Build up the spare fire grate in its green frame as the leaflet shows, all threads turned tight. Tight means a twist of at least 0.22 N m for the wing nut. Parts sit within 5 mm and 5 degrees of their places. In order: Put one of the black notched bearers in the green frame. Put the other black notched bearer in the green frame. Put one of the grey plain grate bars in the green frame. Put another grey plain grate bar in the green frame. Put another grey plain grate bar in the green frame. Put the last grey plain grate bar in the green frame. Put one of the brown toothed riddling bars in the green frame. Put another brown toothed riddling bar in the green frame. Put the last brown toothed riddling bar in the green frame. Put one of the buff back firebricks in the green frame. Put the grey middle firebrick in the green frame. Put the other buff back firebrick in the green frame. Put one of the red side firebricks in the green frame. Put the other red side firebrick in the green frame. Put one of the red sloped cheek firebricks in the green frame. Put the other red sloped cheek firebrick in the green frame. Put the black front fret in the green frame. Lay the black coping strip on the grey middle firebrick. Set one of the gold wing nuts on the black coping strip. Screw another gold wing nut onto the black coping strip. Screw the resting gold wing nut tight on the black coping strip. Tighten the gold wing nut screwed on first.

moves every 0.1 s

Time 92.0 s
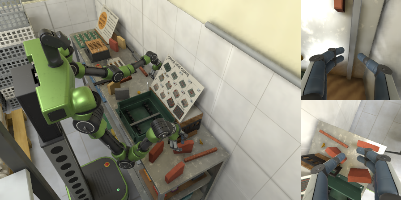C545 R542754417537592489446512417027t500478645i512522647m488522647e466777411 L511801622492600496587509549032t500525645i512476647m488476647e434743560

L499522499t500496500i500504500m500504500
L499520500t500496499i500503499m500503499
L499514500t500497500i500503500m500503500
L499507500t500496499i500504499m500503499
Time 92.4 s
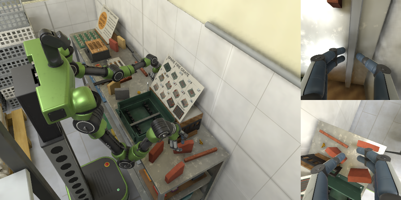C545 R542754417537592489446512417027t500478645i512522647m488522647e466777411 L512808622492600495587509549026t500522645i512479646m488479646e434742560

Lt500491497i500507498m500507498
Lt500499500i500501500m500501500
Lt500496499i500503500m500503500
Lt500504502i500502502m500501502
Lm500503501
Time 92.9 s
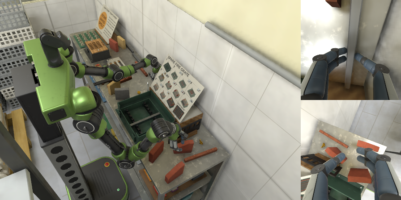C545 R542754417537592489446512417027t500478645i512522647m488522647e466777411 L512808622492600495587509549018t500517644i512483646m488482646e434742560

Li500503501m500503501
Li500505500m500505500
Li500501500m500505500
Lt500492497i500507497m500506497
L499499499t500484494i500512495m500511495
